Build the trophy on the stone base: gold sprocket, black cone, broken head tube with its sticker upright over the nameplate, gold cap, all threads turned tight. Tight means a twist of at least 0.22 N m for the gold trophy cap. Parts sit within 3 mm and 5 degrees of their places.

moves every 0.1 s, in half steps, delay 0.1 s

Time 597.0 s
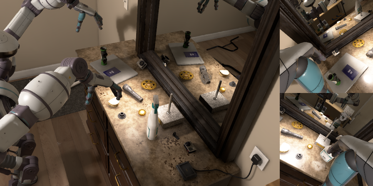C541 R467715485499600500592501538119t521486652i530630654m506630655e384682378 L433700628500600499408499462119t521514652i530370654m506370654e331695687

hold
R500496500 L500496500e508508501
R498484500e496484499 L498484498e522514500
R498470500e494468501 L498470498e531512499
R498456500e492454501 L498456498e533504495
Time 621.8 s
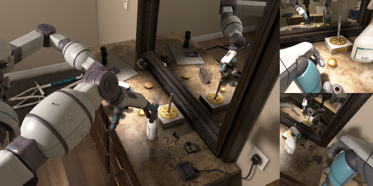C541 R502680418499600501593501538119t521486652i530630654m506630655e413640313 L491769535522586455409502459029t524476634i525407636m509446593e367712620

L462510500500496502500e472502508
L482508499e487498504
Le498494502
hold
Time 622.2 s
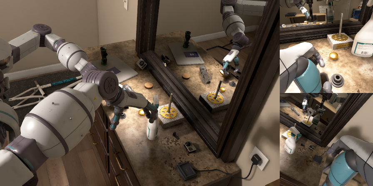C541 R502680418499600500593501538119t521486652i530630654m506630655e413640313 L484771535523586455410501457029t524476634i525407636m509446593e359713622

hold
L503504494
L508512489
L514524478
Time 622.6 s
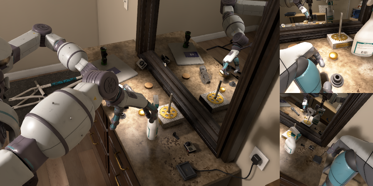C541 R502680418499600500593501538119t521486652i530630654m506630655e413640314 L484772534523586455410501457029t524476634i525407636m509446593e361713622

L519534471
L521542467
L520546467
L515542472502500498500e531526483
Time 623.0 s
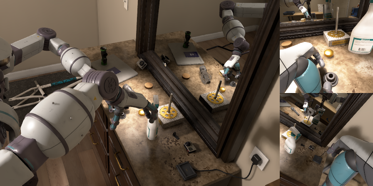C541 R502680418499600500593501538119t521486652i530630654m506630655e413640314 L488780527522586455410501457029t524476634i525407636m509446593e368719619

L509534481
L506522491
L501514496
hold
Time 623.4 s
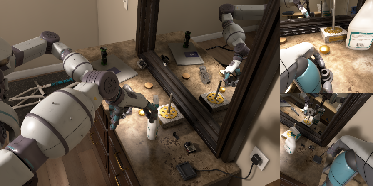C541 R502680418499600500593501538119t521486652i530630654m506630655e413640314 L490785525523587456410502457029t524476634i525407636m509446593e371722617

hold
Lt500497499i500503499
L500504500t500496499i501505499
hold
Lt499495500i500505500
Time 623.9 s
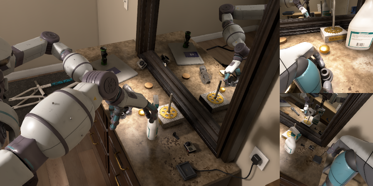C541 R502680418499600500593501538119t521486652i530630654m506630655e413640314 L490786525523587456410502457025t525474633i525411635m509446593e371723617

Lt499499500i499501500
Lt499497499i500503499m500500498
Lt500494498i501506498m500501496
Lt500493498i501507498
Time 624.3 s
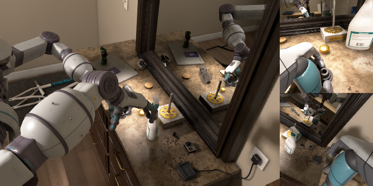C541 R502680418499600500593501538119t521486652i530630654m506630655e413640314 L490786525523587456410502457024t525473633i525411635m509446591e371723617

L500500502t500492498m500500496
L500498502m500500496
L500496500i501508497m500500496
L500492500m500500496
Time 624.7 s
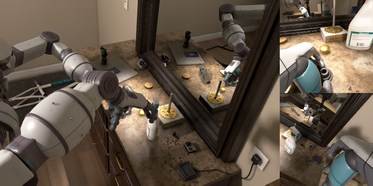C541 R502680418499600500593501538119t521486652i530630654m506630655e413640314 L490785525523587456410502457024t524473633i525411635m509447585e371722617

L500490500
L500486500m500500496
L500482498
L500474500
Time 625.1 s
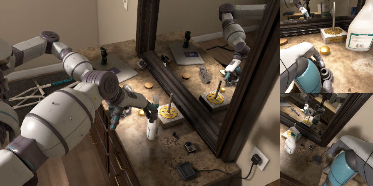C541 R502680418499600500593501538119t521486652i530630654m506630655e413640314 L490783525523587456410502457024t524473633i525411635m509446581e370721617

L500468500m500498498e501478504
L500464500
L500472500
hold
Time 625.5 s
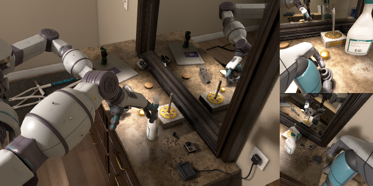C541 R502680418499600500593501538119t521486652i530630654m506630655e413640314 L489776525523587456410502457025t524473633i525411635m509444579e371718618

hold
hold
hold
L506488501
L514476502500502500500
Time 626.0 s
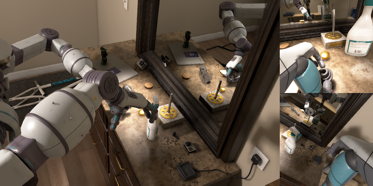C541 R502680418499600500593501538119t521486652i530630654m506630655e413640314 L490775525523587456410502457025t524473633i525411635m509444579e371717618

L528458502500504500500
L542444505500504500500e527464494
L559426509500506500500e536450492
L571418511500508502500e542446489
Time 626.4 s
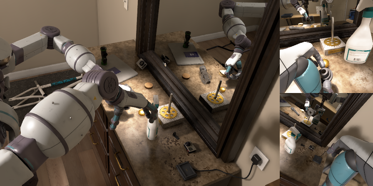C541 R502680418499600500593501538119t521486652i530630654m506630655e413640314 L498764526521587455408502460025t524473633i525411635m509444579e376710617

L581416513500510500500e550450482
L587420514502510500500e552454478
L593424515502512500500e555456472
L595428513500512500500e560462467
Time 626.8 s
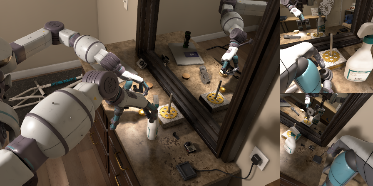C541 R502680418499600500593501538119t521486652i530630654m506630655e413640314 L515748529517587454405501468025t524473633i525411635m509444579e387700612

L599434514500512498500e561468463
L599442514500510498500e561476459
L603450516500510498500
L603468516502512500500
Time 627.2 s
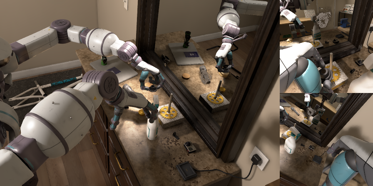C541 R502680418499600500593501538119t521486652i530630654m506630655e413639314 L536735532513587452403501476025t524473633i525411635m509444579e400695604

L595484513502510498500
L579496511500508498500
L555508509500506498500e538508464
L533512507
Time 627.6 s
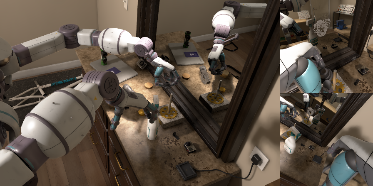C541 R503680418499600500593501538119t521486652i530630654m506630655e413640314 L552734534508587451401500484025t524473633i525411635m509444579e413697593

L515506505
hold
hold
hold
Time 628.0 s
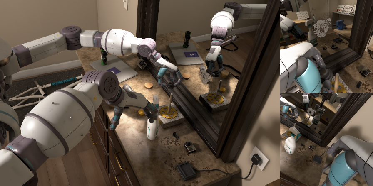C541 R502680418499600500593501538119t521486652i530630654m506630655e413640314 L554735535509587451401501484025t524473633i525411635m509444579e414697592

L502502490
L503502478
L506504462
L508506453
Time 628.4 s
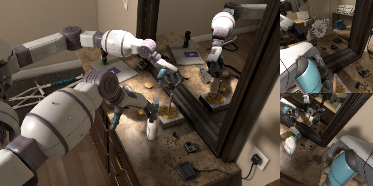C541 R502680418499600500593501538119t521486652i530630654m506630655e413640314 L555735531509587452401502484025t524473633i525411635m509444579e416697590

L507508455502500500500
L506510464
L503514482e503498494
L501518494
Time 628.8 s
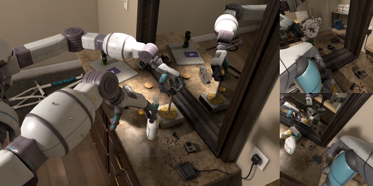C541 R502680418499600500593501538119t521486652i530630654m506630655e413640314 L556737523509587452401501484025t524473633i525411635m509444579e418697587

L500520502
L500526502
L500536500
L500548498
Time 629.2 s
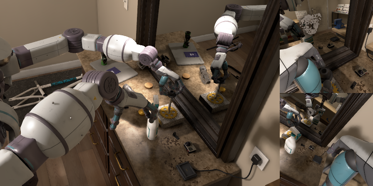C541 R502680418499600500593501538119t521486652i530630654m506630655e413640314 L556743524509587452401502484025t524473633i525411635m509444579e418700587

L500554498
L500556498e500524498
L500556498e500522498
L500556498e498526498
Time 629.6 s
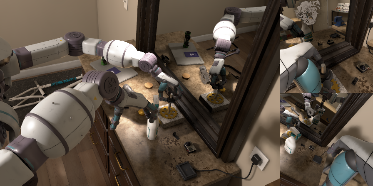C541 R502680418499600500593501538119t521486652i530630654m506630655e413640314 L556754524509587452401501484025t524473633i525411635m509444579e418705587

L500554498e501528496
L500554498e501526496
L500556498e499526496
L500554498e501526494
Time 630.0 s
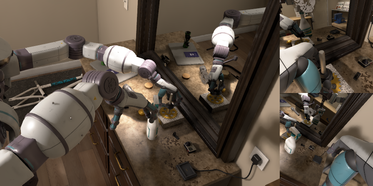C541 R502680418499600500593501538119t521486652i530630654m506630655e413640314 L556765524509587452401501484025t524473633i525411635m509444579e418711586

L500546498e501524494
L500538498e501520494
L500526498e501512496
L500516498
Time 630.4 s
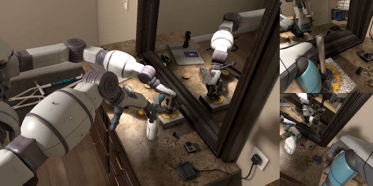C541 R502680418499600500593501538119t521486652i530630654m506630655e413640313 L556773524509587452401501484025t524473633i525411635m509444579e418714585

hold
hold
hold
L500498498t501496499i501504499
L500496498t500501500i500501500
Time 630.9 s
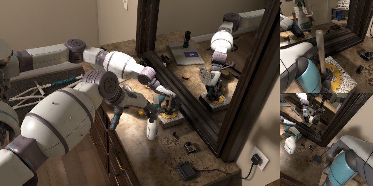C541 R502680418499600500593501538119t521486652i530630654m506630655e413640314 L556774524509587452401501483025t524473633i525411635m509444579e418715585

Li500499500
L500494500
L499488506t500501500i500498500
L498478514t500503501i499497501m500501505
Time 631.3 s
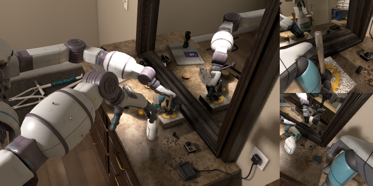C541 R502680418499600500593501538119t521486652i530630654m506630655e413640313 L556773524509587452401501484026t524474633i525410635m509444579e418714585

L497464522m500502509
L495450530m500502509
L495440534i500499500m500500507e487468520
L495440534m500499505
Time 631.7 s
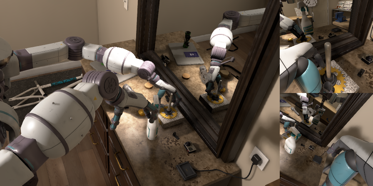C541 R502680418499600500593501538119t521486652i530630654m506630655e413640313 L555764529510587452401502483029t524477634i524408636m509447589e416710589

L494454525
L495472515
L499486508m500500501
L501496504
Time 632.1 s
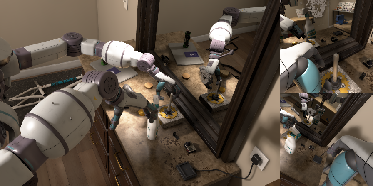C541 R502680418499600500593501538119t521486652i530630654m506630655e413640314 L555756533510587452401502483030t524477634i524407636m509446592e414707591

hold
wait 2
Lt500502504i500496506m500500505
Lt500512514i500484515m499496524
Lt499525518i502472517m497471550
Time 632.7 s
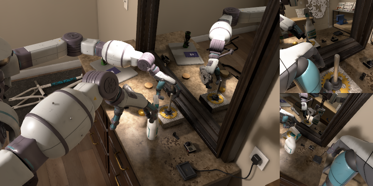C541 R502680418499600500593501538119t521486652i530630654m506630655e413640314 L555756533509587452401502484033t524478637i524404641m509446597e414707591

Lt498532512i504474510m497434553
Lt498524503i506482501m499438532
Li504493499m500460509
Lt499504499m500481500
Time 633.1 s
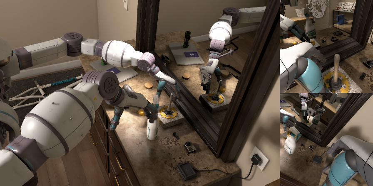C541 R502680418499600500593501538119t521486652i530630654m506630655e413640314 L555757533509587452401501484114t522512652i529372654m506383655e414707591

Lm500490500
L498500502t500499500i500505501m500503499
L492498509500502500500t500495501i500509501m500510500
L483496520502504500500t500492501i500510501m500511500
